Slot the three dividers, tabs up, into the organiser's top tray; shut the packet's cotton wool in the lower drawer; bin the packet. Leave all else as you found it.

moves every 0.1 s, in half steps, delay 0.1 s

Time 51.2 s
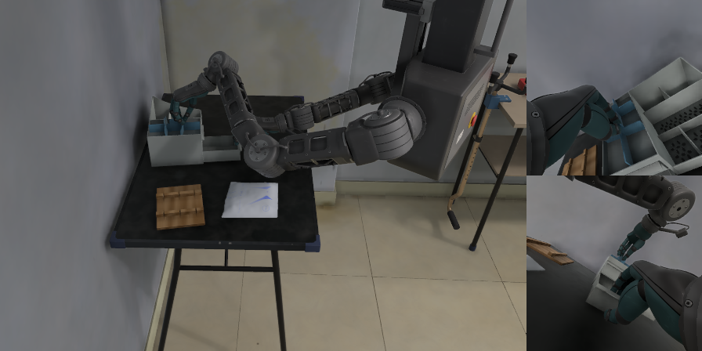C538 R484730591436576489424435495031t515524625i521569625m504570625r487570622e609708648 L437704587483598492597518519000t515459624i520448626m504444625r487452621e504691515

R504454501
R500468500i500501500r500501501
hold
hold
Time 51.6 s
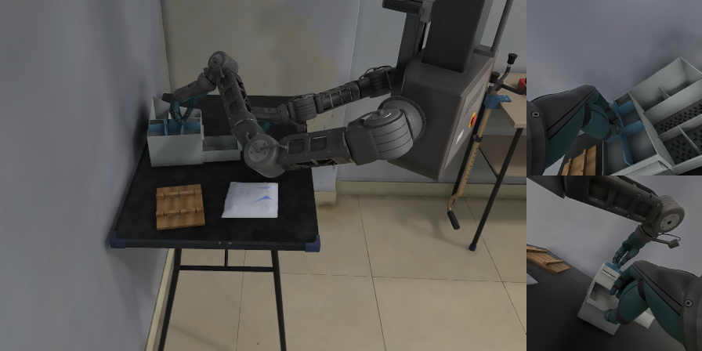C538 R485722591436576489424435495030t515524625i521569625m504570625r487569621e608703652 L436704587483598492597518519000t515459624i520448626m504444625r487452621e504691515

hold
L500508500t505490497i500507498m500505498
L498506500t500501500i500501500m500501500
L500504500t500502500i500498500m500498500r500498500
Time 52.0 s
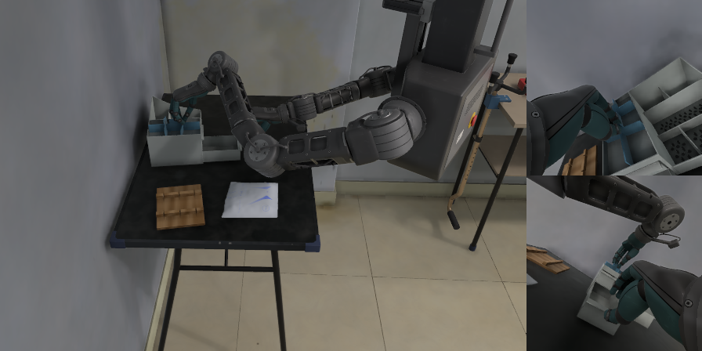C538 R485722591436576489424435495031t515524625i521569625m504570625r487570622e608703652 L436704587483598492597518519000t515459624i520448626m504444626r487452621e504691515

L504502501t500504500i500495500m500496500r500495500
L506496501t501509500i500488499m500491499r500488500
L506488499t501509500i500487499m500492499r500490500
L504474499t501506500i500493500m500496500r500490500
